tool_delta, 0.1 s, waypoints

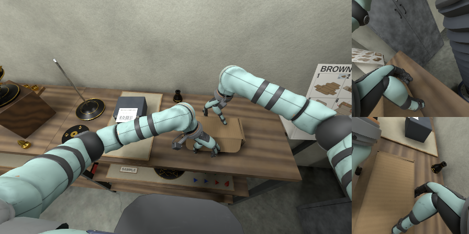R 157 511 357, 30 88 -38, -65 48 59, 80, tips 12 -6 104, 15 86 105, 3 86 106. L 104 545 229, -1 100 -8, -98 1 19, 50, tips 13 -8 105, 17 -70 105, 3 -71 105. Base. Head 6 50. Camera 576, -1 81 59, 100 1 0

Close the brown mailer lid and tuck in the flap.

R500498494506507496501t501496498i502504499m500504499 L497501494500499500499t497500500i500500500m500500501 B500501500 E498500
